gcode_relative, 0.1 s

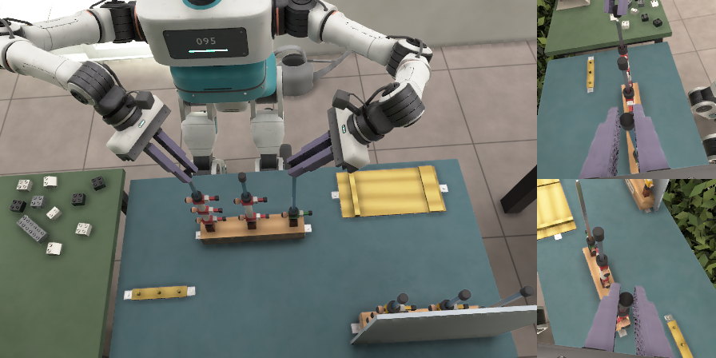R 507 -21 1064, 26 51 -82, 89 -45 0, 17. L 501 207 1067, 4 -70 -71, -100 -4 -1, 17. Base. Camera 943 182 1835, -47 -3 -88, 1 100 -4

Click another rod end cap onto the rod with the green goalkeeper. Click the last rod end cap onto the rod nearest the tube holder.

T1 G91 G1 X1.1 Y0.3 Z-0.3 A0.0 B0.0 C0.0 S0.3
T2 G91 G1 X0.0 Y0.0 Z0.0 A0.0 B0.0 C0.0 S0.0
